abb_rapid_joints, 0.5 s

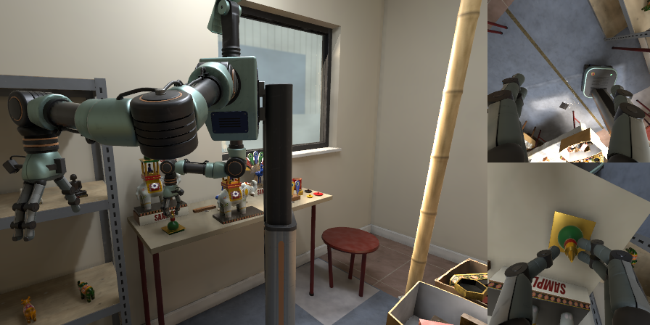R joints -5 2 101 2 -96 -62, 388 -247 86, 0 0 -100, 47 88 0, 26, tips 0 -22 145, 12 21 146, -12 21 147. L joints 1 72 113 -107 97 -68, 406 449 338, 1 -1 -100, 0 -100 1, 126, tips 0 75 145, 12 -74 147, -12 -74 147. Torso joints 887. Base. Camera -54 976 550, 7 -98 -17, -100 -7 -2
T_ROB_R: MoveAbsJ [-5.3,2.0,101.2,1.9,-96.0,-61.8], vmax, fine, tool0;
T_ROB_R: g_MoveTo 26.4;
T_ROB_R: Set_thumb [0.0,-22.3,145.4];
T_ROB_R: Set_index [11.5,21.0,146.1];
T_ROB_R: Set_middle [-11.5,21.4,146.9];
T_ROB_L: MoveAbsJ [0.5,71.8,113.4,-106.5,97.0,-67.5], vmax, fine, tool0;
T_ROB_L: g_MoveTo 126.1;
T_ROB_L: Set_thumb [0.0,75.1,145.5];
T_ROB_L: Set_index [11.5,-74.1,146.5];
T_ROB_L: Set_middle [-11.5,-74.1,146.5];
Set_torso [887.1];
Set_base [0.0,0.0,0.0];

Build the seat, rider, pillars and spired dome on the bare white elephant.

T_ROB_R: MoveAbsJ [-4.9,1.6,100.8,1.3,-95.8,-129.2], vmax, fine, tool0;
T_ROB_R: Set_thumb [0.0,-21.8,145.3];
T_ROB_R: Set_index [11.5,21.1,146.1];
T_ROB_R: Set_middle [-11.5,21.6,146.9];
Set_base [0.0,0.1,0.0];
